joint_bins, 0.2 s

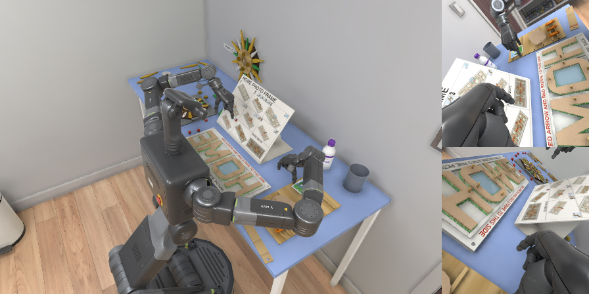R joints 90 42 -86 88 116 -66 -54, 495 -121 73, 4 1 -100, -5 100 1, 60, tips 14 -4 124, 15 97 125, 6 44 74, -10 40 66, -21 39 60. L joints 116 74 -92 108 121 -75 -30, 402 285 208, 0 0 -100, -42 91 0, 58, tips 15 3 125, 15 -97 126, 6 -44 74, -10 -41 65, -21 -39 59. Torso joints 276. Base. Camera -253 -777 1068, 39 65 -66, 86 -51 0

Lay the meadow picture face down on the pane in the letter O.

125 123 134 93 138 105 99 158 128 128 128 128 128 128 128 128 128 128 128 128 128 128 128 128 128 128 128 128 128 128 157 128 128 128 128 128 128 128 128 128 128 128 129 128 128 128 128 128 128 128
